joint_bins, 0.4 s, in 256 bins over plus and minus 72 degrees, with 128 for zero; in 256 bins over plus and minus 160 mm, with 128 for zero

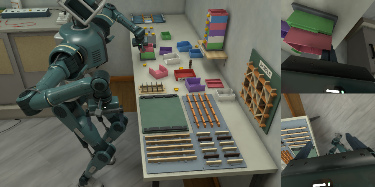R joints 108 90 -86 104 -85 111 -101, 343 -488 246, 0 0 -100, -90 -43 -1, 110. L joints 84 107 -107 134 50 -98 -41, 206 527 75, -14 56 -82, -95 -30 -4, 2. Torso joints 361. Base. Camera 684 -1199 960, -22 78 -59, 97 26 -1

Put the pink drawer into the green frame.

128 128 128 128 128 128 128 255 125 124 125 128 124 126 134 0 128 128 128 128
